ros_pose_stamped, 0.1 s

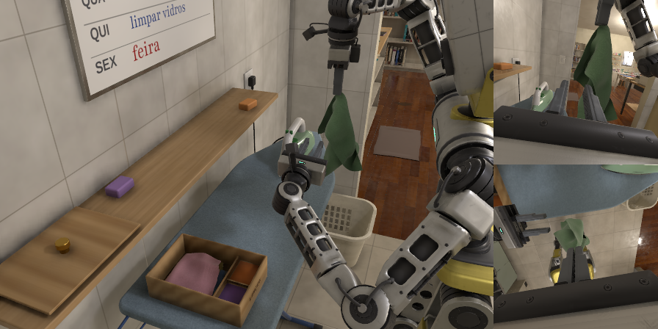R 351 -71 1298, 0 -7 -100, 3 -100 7, 2. L 392 0 1167, -7 -98 18, -100 6 -8, 26. Base. Camera 236 941 1653, 30 -81 -50, -94 -33 -2
right_pose: {position: {x: 0.3514, y: -0.0709, z: 1.2976}, orientation: {x: 0.999, y: 0.014, z: -0.001, w: 0.037}}
right_gripper: {position: 0.0018}
left_pose: {position: {x: 0.3919, y: 0.0000, z: 1.1669}, orientation: {x: 0.418, y: -0.487, z: 0.543, w: 0.541}}
left_gripper: {position: 0.0263}
base: {forward: 0.0000, left: 0.0000, turn_left: 0.000}

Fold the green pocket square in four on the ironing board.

right_pose: {position: {x: 0.3516, y: -0.0711, z: 1.2976}, orientation: {x: 0.999, y: 0.014, z: -0.001, w: 0.037}}
right_gripper: {position: 0.0028}
left_pose: {position: {x: 0.3919, y: -0.0133, z: 1.1690}, orientation: {x: 0.418, y: -0.488, z: 0.543, w: 0.541}}
